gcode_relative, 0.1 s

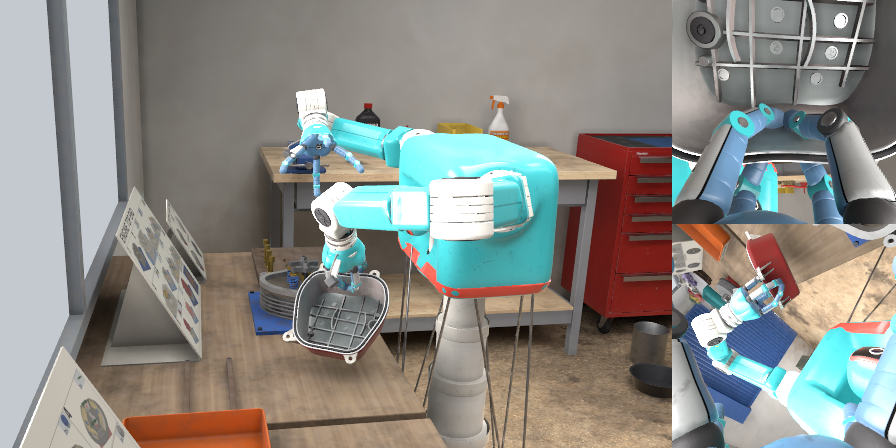R 338 -64 1149, -2 76 -64, -100 -3 0, 126, tips 0 -90 112, 89 0 112, 0 90 112, -90 0 112. L 322 190 973, -22 -46 -86, 90 25 -36, 3, tips 0 7 122, 8 0 123, 0 -9 123, -9 0 123. Base. Camera 600 1528 1469, -18 -95 -26, -98 17 3

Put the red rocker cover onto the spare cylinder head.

T2 G91 G1 X3.7 Y-3.8 Z10.6 A-3.6 B1.5 C1.0 S0.0
